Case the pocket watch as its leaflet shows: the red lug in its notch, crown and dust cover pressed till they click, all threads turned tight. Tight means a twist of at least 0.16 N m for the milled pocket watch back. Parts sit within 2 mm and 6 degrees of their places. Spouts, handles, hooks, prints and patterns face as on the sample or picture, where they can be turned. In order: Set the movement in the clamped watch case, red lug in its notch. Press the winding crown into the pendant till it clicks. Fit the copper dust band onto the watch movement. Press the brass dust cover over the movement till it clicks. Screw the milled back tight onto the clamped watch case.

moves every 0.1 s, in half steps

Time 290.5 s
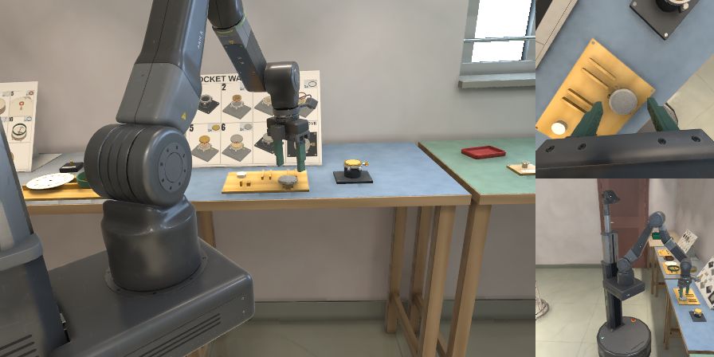C521 R510586499503600502567499426069e472456451

R490516495
R497510495
hold
hold
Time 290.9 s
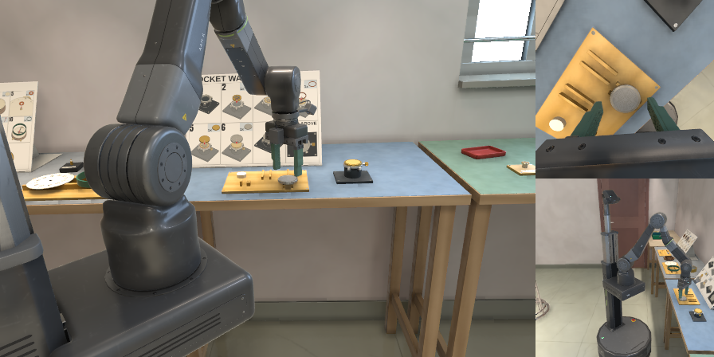C521 R508588499500600500568500427069e473457453

R501510497
R501520497
R501524497
R502518499
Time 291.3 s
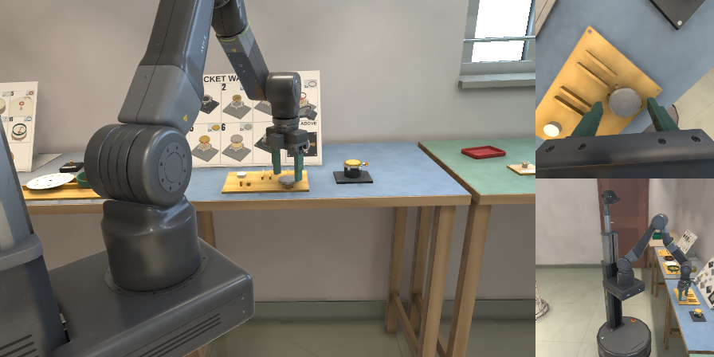C521 R509592499500600500568500427069e474459455

R501510497
hold
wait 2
R499498498500500500481
hold
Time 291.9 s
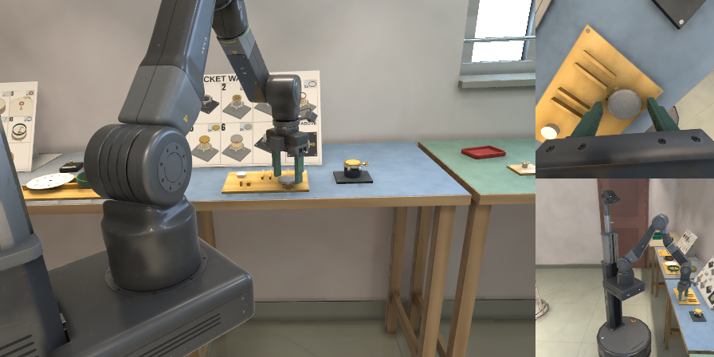C521 R509593499500600500568500427069e474460456

hold
hold
hold
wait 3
R499482498
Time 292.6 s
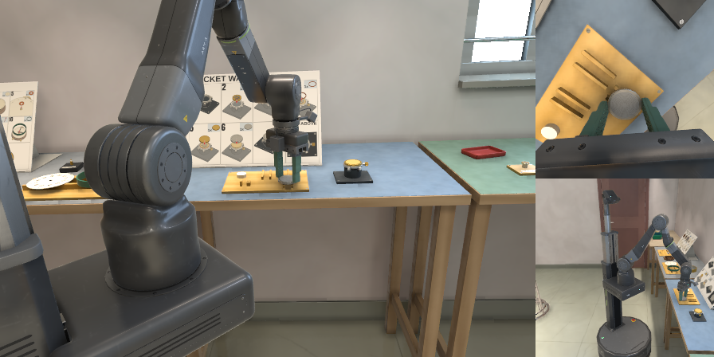C521 R509593499500600500568500427052e474460456

R502466499
R515448502
R535442506
R564450514500502500500
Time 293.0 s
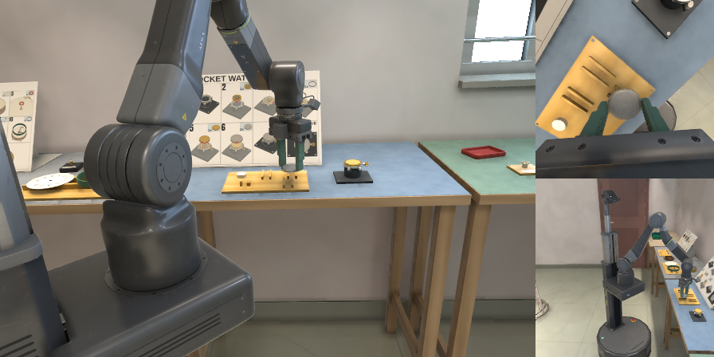C521 R512584500500600500568500427052e474456451

R587468518500504500500
R599482522
R602490523500502500500
R602496523500504500500
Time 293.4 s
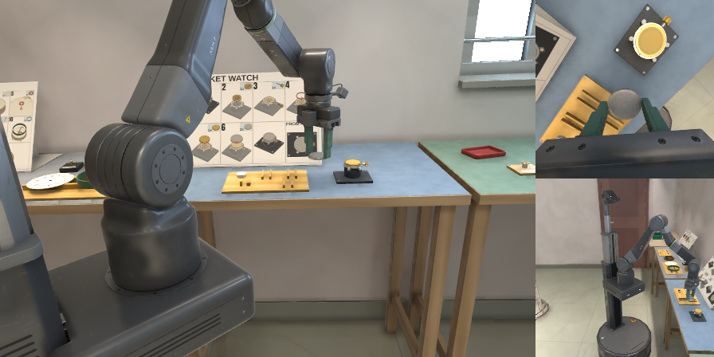C521 R532579504500600500566500425052e484460453

R599502522
R587508521502504499500
R572512516
R546516509
